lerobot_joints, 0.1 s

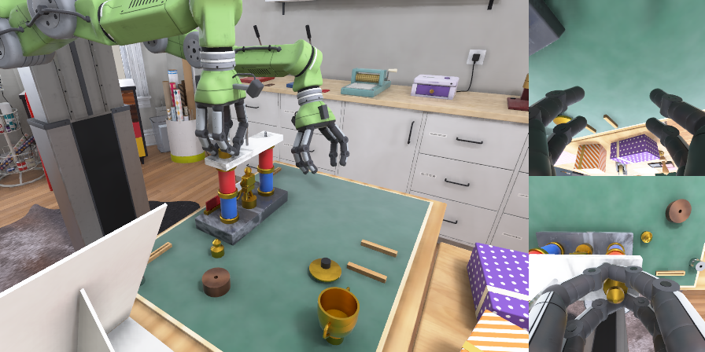R joints -15 6 91 1 41 -121 146, 553 -72 203, 0 -1 -100, 2 -100 1, 0, tips 19 -11 148, 18 -3 143, -18 9 148, -18 1 143. L joints 1 5 61 28 37 -85 -96, 669 151 113, 38 -20 -90, 48 88 0, 68, tips 18 42 146, 18 -42 146, -18 -42 147, -18 42 146. Torso joints 810. Base. Camera 935 -497 424, -50 74 -45, 83 56 -1
{"right_j1.pos": -15.2, "right_j2.pos": 5.6, "right_j3.pos": 91.3, "right_j4.pos": 1.3, "right_j5.pos": 41.2, "right_j6.pos": -121.4, "right_j7.pos": 145.7, "right_grip.pos": 0, "right_thumb_x.pos": 18.9, "right_thumb_y.pos": -10.9, "right_thumb_z.pos": 147.6, "right_index_x.pos": 18.4, "right_index_y.pos": -2.7, "right_index_z.pos": 142.9, "right_middle_x.pos": -18.4, "right_middle_y.pos": 8.7, "right_middle_z.pos": 147.8, "right_ring_x.pos": -18.4, "right_ring_y.pos": 0.7, "right_ring_z.pos": 142.8, "left_j1.pos": 0.6, "left_j2.pos": 5.4, "left_j3.pos": 60.6, "left_j4.pos": 28.0, "left_j5.pos": 37.2, "left_j6.pos": -84.7, "left_j7.pos": -96.3, "left_grip.pos": 54, "left_thumb_x.pos": 18.0, "left_thumb_y.pos": 41.8, "left_thumb_z.pos": 146.3, "left_index_x.pos": 18.4, "left_index_y.pos": -41.9, "left_index_z.pos": 146.2, "left_middle_x.pos": -18.4, "left_middle_y.pos": -41.9, "left_middle_z.pos": 146.6, "left_ring_x.pos": -18.4, "left_ring_y.pos": 41.7, "left_ring_z.pos": 146.5, "t1.pos": 810.2, "forward.pos": 0.0, "left.pos": 0.0, "turn_left.pos": 0.0}

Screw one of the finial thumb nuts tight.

{"right_j1.pos": -15.2, "right_j2.pos": 5.6, "right_j3.pos": 91.2, "right_j4.pos": 1.3, "right_j5.pos": 41.1, "right_j6.pos": -121.1, "right_j7.pos": 145.9, "right_grip.pos": 5, "right_thumb_x.pos": 17.9, "right_thumb_y.pos": -16.9, "right_thumb_z.pos": 146.6, "right_index_x.pos": 18.4, "right_index_y.pos": 16.3, "right_index_z.pos": 146.9, "right_middle_x.pos": -18.4, "right_middle_y.pos": 16.7, "right_middle_z.pos": 146.8, "right_ring_x.pos": -18.4, "right_ring_y.pos": -17.3, "right_ring_z.pos": 146.8, "left_j1.pos": 0.6, "left_j2.pos": 5.4, "left_j3.pos": 60.5, "left_j4.pos": 28.0, "left_j5.pos": 37.2, "left_j6.pos": -84.7, "left_j7.pos": -96.3, "left_grip.pos": 54, "left_thumb_x.pos": 18.0, "left_thumb_y.pos": 42.0, "left_thumb_z.pos": 146.3, "left_index_x.pos": 18.4, "left_index_y.pos": -42.4, "left_index_z.pos": 146.2, "left_middle_x.pos": -18.4, "left_middle_y.pos": -41.9, "left_middle_z.pos": 146.7, "left_ring_x.pos": -18.4, "left_ring_y.pos": 42.1, "left_ring_z.pos": 146.5, "t1.pos": 810.2, "forward.pos": 0.0, "left.pos": 0.0, "turn_left.pos": 0.0}
